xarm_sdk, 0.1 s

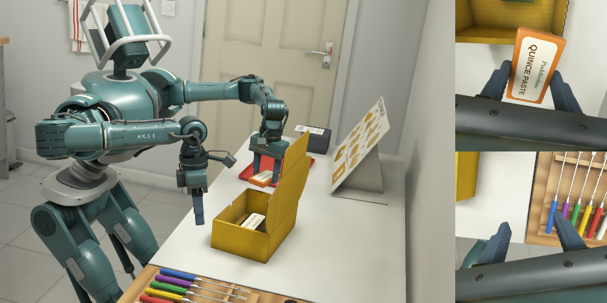R 455 -335 964, 17 -1 -99, 46 -89 8, 60. L 496 76 925, 0 1 -100, -97 23 0, 55. Base. Camera 930 -1521 1609, -31 88 -35, 93 36 9
right.set_servo_cartesian([454.6, -334.9, 963.9, 175.1, -8.3, 28.0])
right.set_gripper_position(465)
left.set_servo_cartesian([495.6, 75.5, 924.7, 179.8, 0.3, -103.0])
left.set_gripper_position(423)
base.move(0.0, 0.0, 0.0)

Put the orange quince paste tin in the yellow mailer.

right.set_servo_cartesian([454.5, -335.0, 963.4, 175.1, -8.3, 28.0])
left.set_servo_cartesian([505.4, 14.0, 925.7, 179.8, 0.3, -98.5])
left.set_gripper_position(402)
